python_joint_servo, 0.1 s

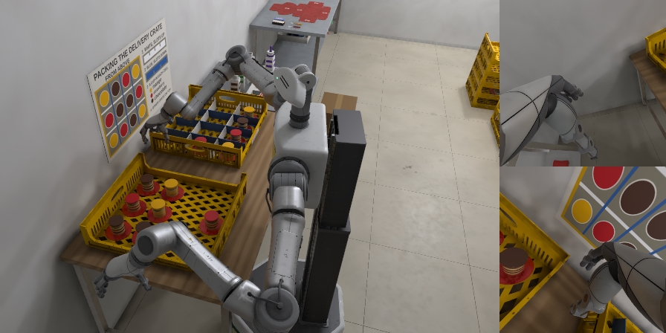R joints 77 74 -96 113 44 -48 79, 679 -313 923, 0 -1 -100, 100 1 0, 79, tips 11 3 134, 26 98 136, 7 99 135, -11 43 71. L joints -5 80 15 128 62 -77 43, 506 522 1030, 0 0 -100, -99 -17 0, 104, tips 9 10 133, 25 -112 135, 6 -113 135, -11 -113 131. Torso joints 704. Base. Camera 106 1168 2032, 7 -77 -63, -99 -11 2
right.servo_j([1.340, 1.286, -1.680, 1.970, 0.773, -0.830, 1.385])
right.gripper.move(0.079)
right.move_thumb(0.011, 0.003, 0.134)
right.move_index(0.026, 0.098, 0.136)
right.move_middle(0.007, 0.099, 0.135)
right.move_ring(-0.011, 0.043, 0.071)
left.servo_j([-0.095, 1.390, 0.267, 2.226, 1.090, -1.340, 0.759])
left.gripper.move(0.104)
left.move_thumb(0.009, 0.010, 0.133)
left.move_index(0.025, -0.112, 0.135)
left.move_middle(0.006, -0.113, 0.135)
left.move_ring(-0.011, -0.113, 0.131)
torso.move(0.704)
base.move(0.000, 0.000, 0.000)

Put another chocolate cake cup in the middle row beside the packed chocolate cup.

right.servo_j([1.344, 1.195, -1.660, 1.957, 0.768, -0.824, 1.345])
right.move_ring(-0.011, 0.044, 0.071)
left.servo_j([-0.096, 1.390, 0.268, 2.226, 1.090, -1.340, 0.759])
base.move(0.000, 0.000, 0.001)
